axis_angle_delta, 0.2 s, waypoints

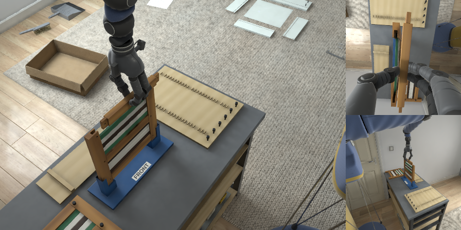R 759 134 404, 0 0 -100, -99 13 0, 14, tips 0 -18 176, 15 19 178, -15 18 178. Base. Camera 262 712 1189, 33 -55 -76, -87 -49 -2

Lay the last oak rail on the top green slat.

position: 0.0 0.0 0.0; gripper: 0.0; thumb: 0.0 2.2 -1.0; index: 0.0 -1.7 -0.7; middle: 0.0 -1.9 -0.8
base: 0.0 0.0 0.0
